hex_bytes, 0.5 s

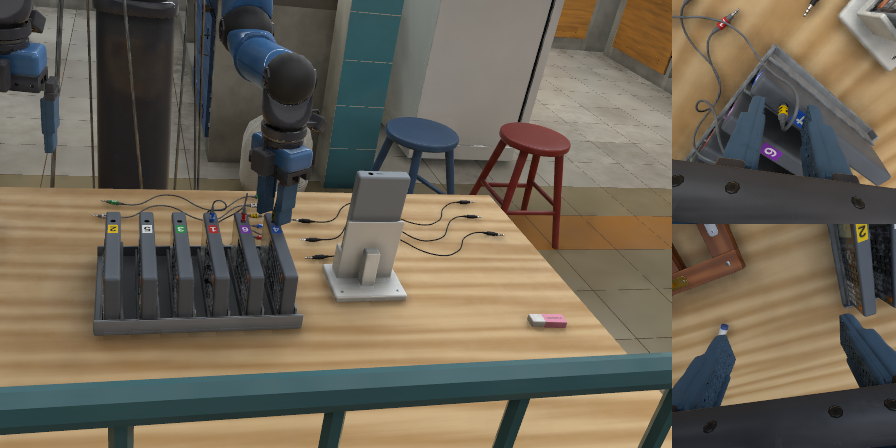R -368 428 891, 0 100 0, 100 0 10, 94. L -17 570 1045, 0 100 1, 69 1 -73, 34. Camera 685, 7 48 87, 99 -14 0

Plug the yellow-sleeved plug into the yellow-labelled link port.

8007FF8008008008000007FF7FA8448007E6800FFF
